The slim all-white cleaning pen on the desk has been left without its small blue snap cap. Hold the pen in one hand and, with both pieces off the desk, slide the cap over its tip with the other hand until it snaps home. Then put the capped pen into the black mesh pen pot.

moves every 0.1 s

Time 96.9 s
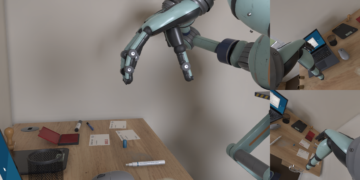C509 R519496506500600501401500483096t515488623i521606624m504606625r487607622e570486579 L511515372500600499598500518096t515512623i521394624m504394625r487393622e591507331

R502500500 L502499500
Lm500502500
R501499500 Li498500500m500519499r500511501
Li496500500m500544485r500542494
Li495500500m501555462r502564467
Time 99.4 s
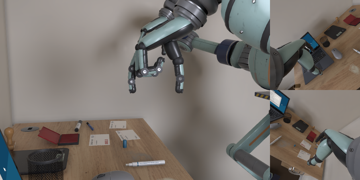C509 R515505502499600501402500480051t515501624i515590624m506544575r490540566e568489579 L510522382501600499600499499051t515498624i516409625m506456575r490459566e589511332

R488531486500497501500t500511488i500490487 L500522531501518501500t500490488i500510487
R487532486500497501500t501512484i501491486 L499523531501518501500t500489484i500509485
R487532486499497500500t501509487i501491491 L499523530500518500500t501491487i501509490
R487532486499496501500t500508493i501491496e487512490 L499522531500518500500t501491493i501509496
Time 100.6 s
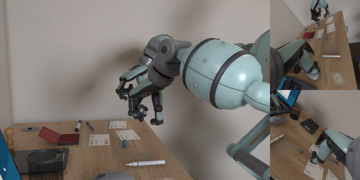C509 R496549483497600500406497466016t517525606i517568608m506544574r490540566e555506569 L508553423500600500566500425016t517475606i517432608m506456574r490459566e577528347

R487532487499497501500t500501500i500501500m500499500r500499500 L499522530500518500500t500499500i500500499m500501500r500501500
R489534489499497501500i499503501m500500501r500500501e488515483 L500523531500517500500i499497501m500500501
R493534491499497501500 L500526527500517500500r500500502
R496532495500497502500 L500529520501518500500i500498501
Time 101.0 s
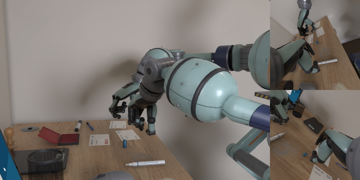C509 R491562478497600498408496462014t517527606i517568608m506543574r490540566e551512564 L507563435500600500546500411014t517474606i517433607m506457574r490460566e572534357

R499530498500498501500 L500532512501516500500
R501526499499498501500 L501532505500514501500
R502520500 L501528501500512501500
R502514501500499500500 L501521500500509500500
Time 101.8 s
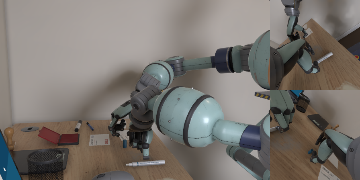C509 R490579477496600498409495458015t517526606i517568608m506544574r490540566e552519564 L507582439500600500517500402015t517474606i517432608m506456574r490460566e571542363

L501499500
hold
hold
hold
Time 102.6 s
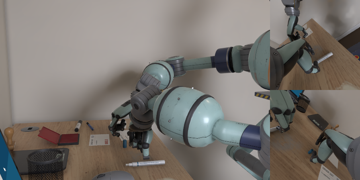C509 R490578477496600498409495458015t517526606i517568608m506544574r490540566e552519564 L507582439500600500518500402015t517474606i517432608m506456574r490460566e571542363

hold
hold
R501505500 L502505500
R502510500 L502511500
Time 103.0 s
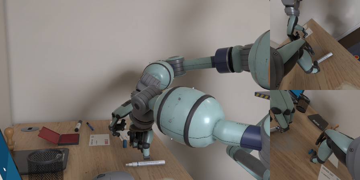C509 R490578477496600498409495458015t517526606i517568608m506544574r490540566e552520564 L507582439500600500518500402015t517474606i517432608m506456574r490460566e571542363

R503513500 L502515500
R503513500 L502514501
R502511500 L502512501
R502507500e496504493 L502509500
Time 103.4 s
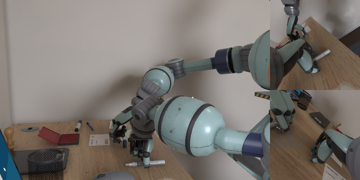C509 R490585477496600498409495458015t517526606i517568608m506544574r490540566e552523563 L507589439500600500517500402015t517474606i517432608m506456574r490460566e573545364

R502503500e495502492
Re496501494 Le496498505
hold
hold
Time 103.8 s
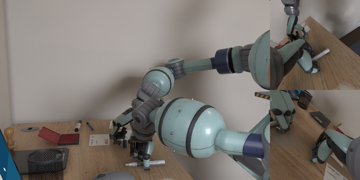C509 R491586477496600498409495458015t517526606i517568608m506544574r490540566e552522563 L507590439500600500517500402015t517474606i517432607m506456574r490460566e573545364

hold
Rt501503500i501496500 Lt501497500i500503500
R501499500t501505500i501495500 Lt500495500i500505500
Ri501495500
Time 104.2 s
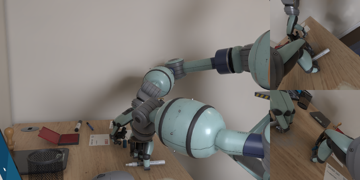C509 R491586477496600498409495458013t517527606i517567608m506544574r490540566e552522563 L508590439500600500517500402013t517473606i517433607m506456574r490460566e573545363

R501499499t500503500i500495500 Lt500497500i500504500
Ri500495500 Li500504500
Rt500501500i501495500 Lt500499500i500504500
Rt500502500i501495500 Lt500498501i500504501
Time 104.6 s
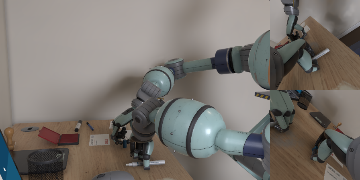C509 R491586477496600498409495458006t518531606i518561608m506544574r490540566e552522563 L508590439500600500518500402007t517469606i518438607m506456574r490460566e573545363

Rt500503500i501495500 Lt500497501i500504501
Rt500504500i500495500 Lt500496500i500504500
Rt500500499i500498498 Li500505500
Rt500502498i500497497m500500498r500500498 Lt500501499i500501499
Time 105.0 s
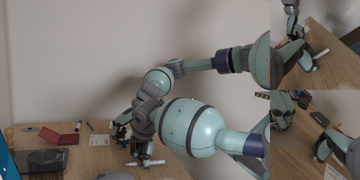C509 R491586477496600498409495458002t518533607i519557609m506544574r490540566e552522563 L508590439500600500518500402002t517466607i518442608m506456574r490460566e573545363

Rt501504497i501496496m500500497r500500497 Lt501499498i501503498m500500498r500500498
Ri501495498m500500497 Lt501496498i501504498m500500497r500500497
Rm500500497r500500497 Lt501496498m500500497
Rm500500497r500500497 Lt500496499m500500497r500500497
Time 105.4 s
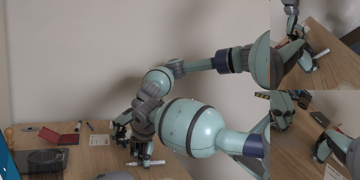C509 R491586477496600498409495458001t518534606i519557608m506544571r490540563e552522563 L507590439500600500518500402002t518466606i519443607m506456572r490460564e573545363

Rt500504498m500500497 Li500504499m500500497r500500497
Rm500500497r500500497 Lm500500497
Lt501496498m500500497r500500497
Rm500500497r500501497
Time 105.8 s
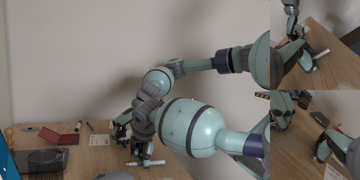C509 R491586477496600498409495458001t518534606i519557608m506544567r490540559e552522563 L508590439500600500517500402001t517466606i519443607m506456568r490460560e573545363

R501497500 L501497500i501504498m500500497r500499497
R501492500m500500497r500501498 L501490500500500501500
R501488501 L501481500499500504500t500496498m500500497r500499498
R502486501 L500474500498500507500
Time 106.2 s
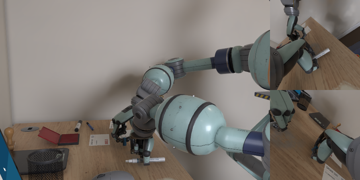C509 R490583477496600498409495458001t518534606i519557608m506544564r490542557e552521563 L507586439498600500517500402001t518466606i519443608m506456565r490459557e572543362

R502482500500500501500m500501499r500501499 L499469499497501510500
R501477500 L498466499497502513500m500499499r500499499
R501472500 L497468499496501516500
R502466500e496486497 L497475498495501518500
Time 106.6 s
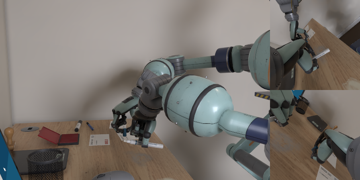C509 R490573477495600498409494458002t518534606i519557608m506545563r490542556e552517564 L505572438478597495516499401002t518466606i519443608m506455563r490458556e572538358

R502463499e495484495 L497481498495502518500
R501461498500500501500e495483495 L496484499496502518500
R501462494 L495485498496501518500
R502464488 L496487498495501518500
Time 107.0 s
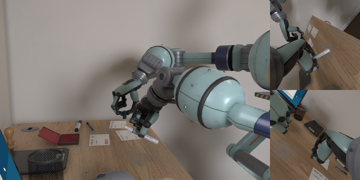C509 R490557476494600497409493458002t518534606i519557608m506545563r490542556e551509564 L502565437452587490514496401002t518466606i519443608m506455563r490457556e574536355

R501464482 L495485498495502518500
R501466479499500501500 L496486498496502518500
R501467478 L496486498496502518500
R502467478500500501500 L495487498495502518500
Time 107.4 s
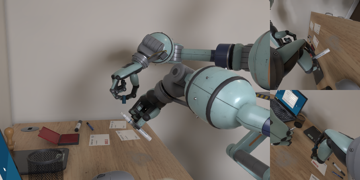C509 R490542467493600496410492458002t518534606i519557608m506545563r490542556e547503557 L498558436430570486513494401002t518466606i519443608m506455563r490457556e576537352

R501468477e487484472 L495487498495501518500
R501468477500500501500 L495487498496501519500
R501468476 L495486498496502519500
R502470474499500501500 L495487498495502518500
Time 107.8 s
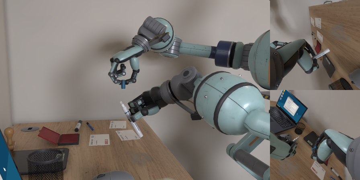C509 R490528457492600497410491458002t518534606i519557608m506545563r490542556e543495547 L494551435413546484513491401002t518466606i519443608m506455563r490457556e579540350

R501476472 L494487498495501518500
R501486470 L494487498495501518500
R501495470t499503498r500501500 L494487498496502517500
R501499474e493500471 L495489498496502515500
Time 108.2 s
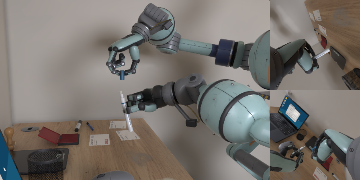C509 R490521444492600496410491458002t518534606i519557608m506545563r490543556e539491535 L491545434403521484513487402002t518466606i519443608m506455563r490457556e581544350

R501501480e495500477 L496491498497501513500
R501500486 L498494500498500509500
R502500491 L500496500499500505500
hold
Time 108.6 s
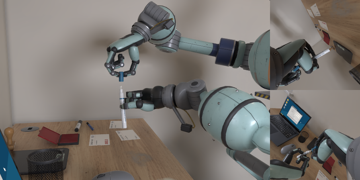C509 R489522437491600496410491458002t518534606i519557608m506545563r490543556e538490529 L489541433401507485514486402002t518466606i519443608m506455563r490457556e583547350

R501500500 L501499500500500501500
hold
hold
hold
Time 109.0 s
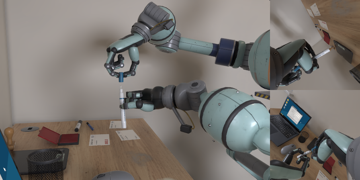C509 R489522436491600496410490458002t518534606i519557608m506545563r490543556e538490529 L489541433401506485514486402002t518466606i519443608m506455563r490457556e583547350

R502499500
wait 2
R501501500
R500503500499500500500
R500503500
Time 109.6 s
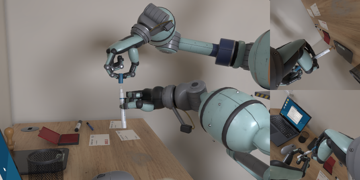C509 R489523436491600495410490458002t518534606i519557608m506545563r490543556e538491529 L489541433401506485514486402002t518466606i519443608m506455563r490457556e583547350

R501503500
R502503499
R502503499
R502503500
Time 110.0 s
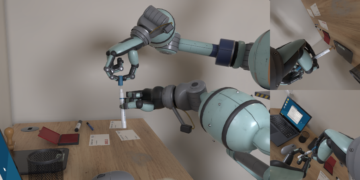C509 R489525436491599495410490458002t518534606i519557608m506545563r490543556e538492529 L489541433401506485514486402002t518466606i519443608m506455563r490457556e583547350

R502503500
R502503500
R502502499
R502501499
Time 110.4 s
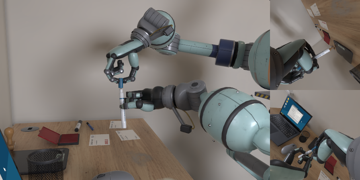C509 R489526436491600495410490458002t518534606i519557608m506545563r490543556e538493529 L489541433401506485514486402002t518466606i519443608m506455563r490457556e583547350

Lt501497499i501505497
hold
hold
R502499500499500500500
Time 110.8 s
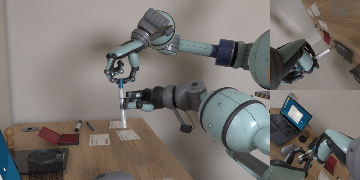C509 R489526436491599495410490458002t518534606i519557608m506545563r490543556e538493528 L489541433401506485514486402002t518466606i519443607m506455563r490457556e583547350

R502500500
R502501500
R502501500
R502501500
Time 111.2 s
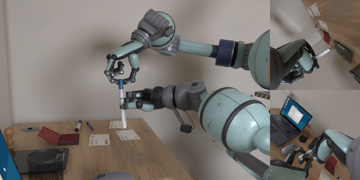C509 R489527435491599494410490458002t518534606i519557608m506545563r490543556e538493529 L489541433401506485514486402002t518466606i519443607m506455563r490457556e583547350

R502501500
R502501501499500499500t500503499i501494497
R501501501498500499500
R501501501496500498500
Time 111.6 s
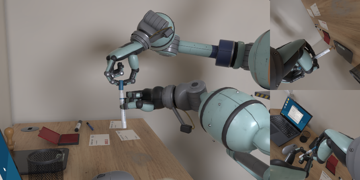C509 R489528436493599492410490459002t518534606i519557608m506545563r490543556e538494529 L489541433401506485514486402002t518466606i519443607m506455563r490457556e583547350

R502501501493500497500
R502501502492500497500
R501501502493500497500
R501501501496500498500
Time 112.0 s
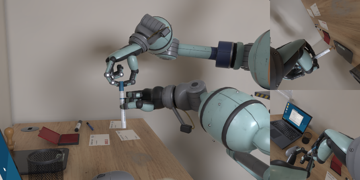C509 R489528436497598483409490460002t518534606i519557608m506545563r490543556e538498533 L489541433401506485514486402002t518466606i519443607m506455563r490457556e583547350

hold
hold
R502500500499500499500t500505498i501493496 Lt500495498i501506497
R502502499498500499500t500509495i502489493m500500501r500499501 Lt501490496i502510495m500500501r500500501
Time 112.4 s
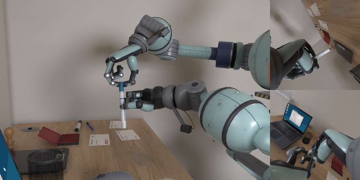C509 R489529435498598480409490460002t517534606i518557608m506545563r490543556e538499534 L489541433401506485514486402002t518466606i519444607m506455563r490457556e583547350

R501503499t501513493i503486490 Lt501487494i502513493
R501504499 Lm500499500r500499500
R502504499t501514493i503485490m500500499r500500499 Lt501486493i500513492m500500499
R503505499r500501499
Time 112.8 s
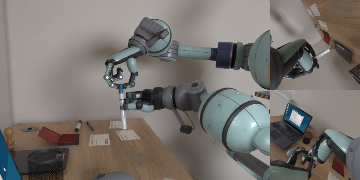C509 R489530435498598480409490460002t517534606i519557608m506545563r490543556e538500534 L489542433401506485514486402001t518466606i520445607m506455563r490456556e584547350

R503505500 L501497501
R503506500
R503507499
R503507499
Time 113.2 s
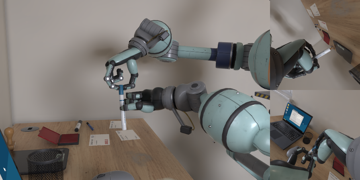C509 R489531435498598479409489460002t517534606i519557608m506545563r490543556e538500534 L489542433401506485514486402001t519466606i521445607m506455563r490456556e584547350

hold
hold
R502503500
R502500500
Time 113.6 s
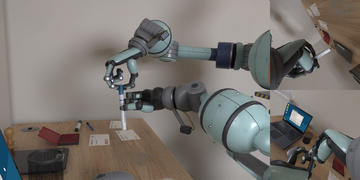C509 R489531435498598479409490460002t517534606i519557608m506545563r490543556e538500534 L489542433401505485514486402001t519466606i521445607m506455563r490456556e584547350

R502498500
R502497500e499500495
R502497500e499500495
R502497501e499501495
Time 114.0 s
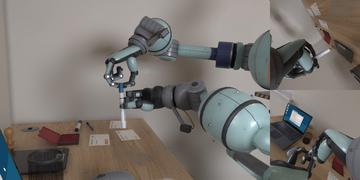C509 R489530435498598480409490460002t517534606i519557608m506545563r490543556e538499534 L489541433401505485514486402001t518466606i521445607m506455563r490456556e583547350

hold
hold
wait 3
L501501500
hold
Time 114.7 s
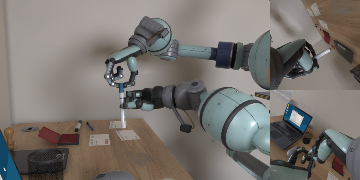C509 R489530435498598480409490460002t517534607i519556608m506545563r490543556e538499534 L489541433401506485514486402001t518466606i521445607m506455563r490456556e583547350

L501501500
hold
hold
Rt502512494i502487492 Lt501493497i500507497
Rt502510495i502489493 Lt501500500i500501500
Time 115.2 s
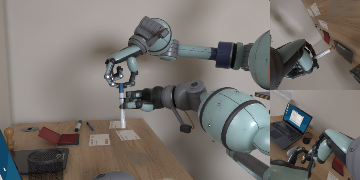C509 R489530435498598480409490460002t517534607i519556609m506545563r490543556e538499534 L489541433401506485514486402001t518466606i521445607m506455563r490456556e583547350

Rt502509496i502490494 Lt500501500i500499500
Rt501508496i500491494
Rt501507497 Lt499501500i500500499
Rt502507497i498492495 Lt500501499i500500499
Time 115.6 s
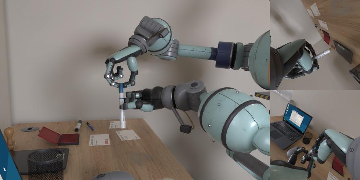C509 R489529435498598480409490460002t517534607i519556609m506545563r490543556e538499534 L489542433401506485514486402004t517468607i521442608m506455563r490456556e583547350

Ri500493495 Lt500505500i500495500m500500501
Rt502507496 Lt500509499i499489500m500501505r500502504
Li498489500m500502507r500501505
Rt501506497i502493496 Lt500503500i498494500m500502508r500501505
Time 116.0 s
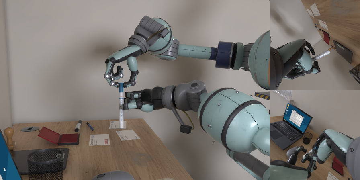C509 R489529435498598480409490460002t519533607i518556608m506545563r490543556e538498534 L489542433401506485514486402016t517475606i520433608m506456567r490458559e583547350

Rt500505497i501494496 Lt500499500i498499500m500500506r500501505
Rt500503498i501496497m500500501 Lm500499504
R498500497i500496498m500500502r500499502 L506499502i499500500r500502504
R492500491500500502500m500499503r500499503 L515499503r500501502
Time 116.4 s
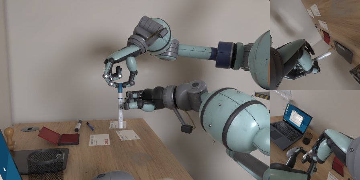C509 R488529434498598480409490460002t519533607i518557608m506545564r490543557e538499533 L490542434401506485514486402015t517475606i518432607m506456574r490460565e583547350

R485501484501500504500m500499503r500499503 L523498500m500500501
R479501478501500506500t499503499m500500503r500499502 L529496494
R474501473501501508500 L529493482
R470502470501501509500i501495497m500500501 L523491468
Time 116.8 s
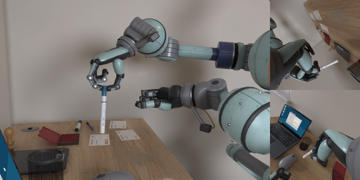C509 R477530424489598482410482460002t518533607i518557608m506544567r490542559e536499522 L502539428401506485514486402015t517474606i517432608m506456574r490460566e589548344

R468503468501501509500t500504498m500500499r500500499e499505453 L519490459
R468503468501501509500t500505498i501494497m500500498e501505449 L518489456
R470501470501501510500t500506497m500501497r500501498e504507449 L517489459
R474502475500501509500i501493496r500501498e506507452 L515490465
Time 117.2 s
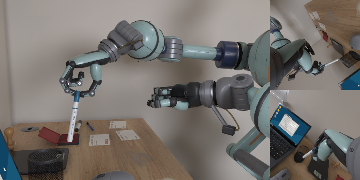C509 R462532411476596484413472460002t518533607i518556608m506545565r490542558e536499504 L509535410401506485514486402015t517474606i517432608m506456574r490460566e605539329

R480502480500500507500t501506497m500501498e507509456 L513493472
R486500485500500505500r500501499 L510494479
R492500491500500504500 L506495487
L503498494
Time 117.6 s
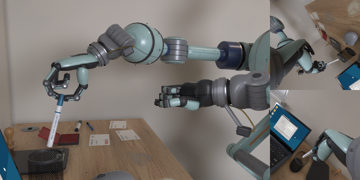C509 R455532405470594485415467460002t518533607i518556608m506545563r490543556e538501491 L512533401401506485514486402015t517474606i517432608m506456574r490460566e615533323

hold
L501500501
Rt500505498i501495497
Rt500503498i501496498m500499501r500499501
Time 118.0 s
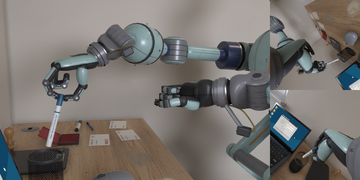C509 R455532405470594484415466460002t518533607i518556608m506545563r490543556e538501492 L512533401401506485514486402015t517474606i517432608m506456574r490460566e615532323

Rm500499503r500499502
Rr500499503
Rm500500503r500499502
hold
hold
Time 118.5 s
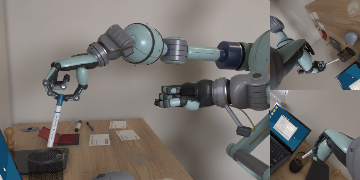C509 R455532405470594484415466460002t518533607i519556609m506544567r490542559e538501492 L512533401401506485514486402015t517474606i517432608m506456574r490460566e615532323

L502498500
hold
L501499500
hold
hold
